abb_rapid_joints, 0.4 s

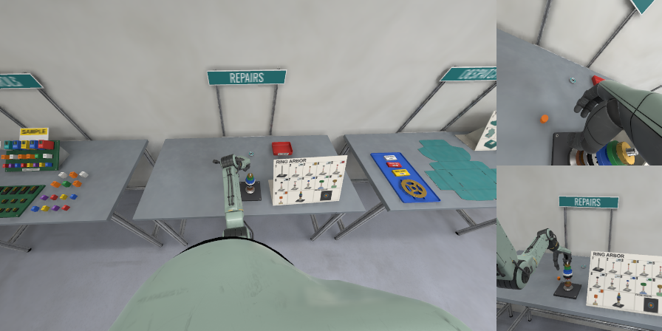R joints 10 22 81 -21 -71 36, 700 -167 136, 1 1 -100, 70 -71 0, 45, tips 19 24 148, 31 88 150, 9 88 150, -14 48 80. Torso joints 839. Base. Head -18 51. Camera 102 -24 954, 60 -20 -78, -31 -95 0
MoveAbsJ [10.4,21.5,80.8,-20.9,-71.4,36.3], vmax, fine, tool0;
g_MoveTo 44.5;
Set_thumb [19.4,24.4,148.3];
Set_index [31.0,88.2,150.1];
Set_middle [8.5,87.9,150.1];
Set_ring [-13.7,48.3,79.5];
Set_torso [839.0];
Set_base [0.0,0.0,0.0];
Set_head [-18.1,51.0];

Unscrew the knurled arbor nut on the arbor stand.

MoveAbsJ [9.1,22.0,88.1,-29.2,-86.5,49.0], vmax, fine, tool0;
g_MoveTo 44.7;
Set_thumb [19.5,24.2,148.4];
Set_ring [-13.7,48.3,79.4];
Set_base [-0.1,0.0,0.0];
